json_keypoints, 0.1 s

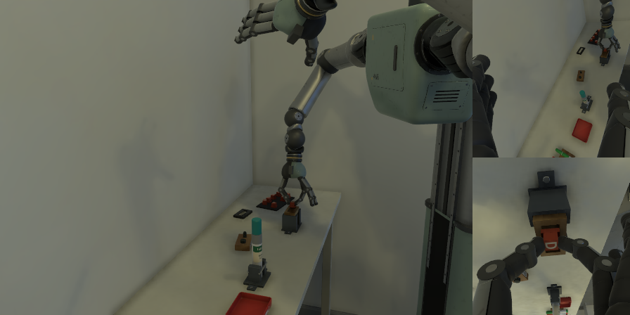R 294 -382 99, 8 26 -96, -91 41 3, 10, tips 0 -15 144, 23 82 144, 0 13 146, -23 77 145. L 449 204 654, 22 -88 -41, -90 -3 -43, 126, tips 0 76 145, 23 -74 147, 0 -74 147, -23 -74 147. Base. Camera 590 1037 636, -6 -97 -25, -100 7 -3
{"right": {"points": [284.0, -413.0, 214.2, 307.6, -388.2, 98.1, 279.9, -375.6, 99.2], "thumb": [0.0, -14.9, 144.2], "index": [23.0, 81.6, 143.9], "middle": [0.0, 13.2, 145.9], "ring": [-23.0, 77.0, 144.9]}, "left": {"points": [422.5, 309.7, 703.0, 383.5, 201.7, 622.1, 515.1, 205.6, 685.5], "thumb": [0.0, 75.7, 144.9], "index": [23.0, -74.1, 146.5], "middle": [0.0, -74.1, 146.5], "ring": [-23.0, -74.1, 146.5]}, "base": [0.0, 0.0, 0.000]}

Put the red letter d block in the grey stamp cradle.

{"right": {"points": [283.8, -413.1, 210.0, 302.8, -386.2, 94.2, 284.6, -377.9, 94.9], "thumb": [0.0, -3.5, 139.7], "index": [23.0, 81.3, 144.0], "middle": [0.0, -4.2, 138.0], "ring": [-23.0, 77.8, 144.9]}, "left": {"points": [422.3, 309.7, 703.1, 383.4, 201.7, 622.1, 514.9, 205.6, 685.6]}}
